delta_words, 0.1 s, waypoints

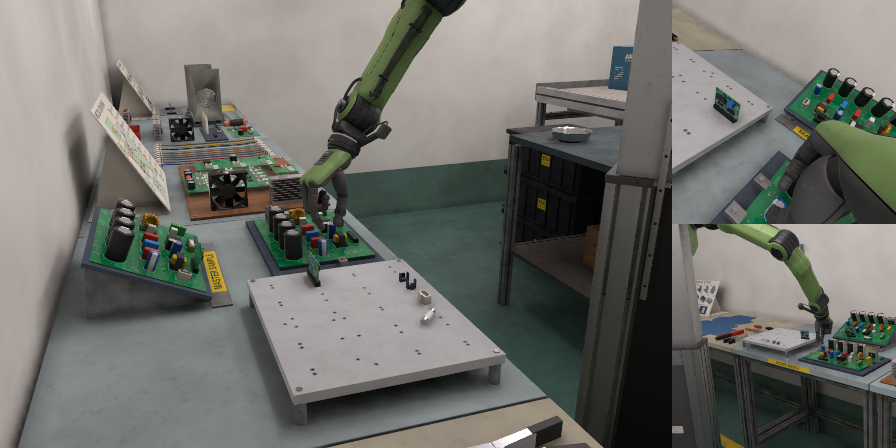R -21 372 1083, 9 98 -16, -85 -1 -53, 9, tips 16 30 123, 16 64 125, 6 43 74, -10 40 66. Base. Camera 414, -1 33 94, 100 2 0

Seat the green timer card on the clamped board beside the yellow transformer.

R right 2 down 5 near 43 tipleft 1 close 8t500508498i500492498m500500499r500501498
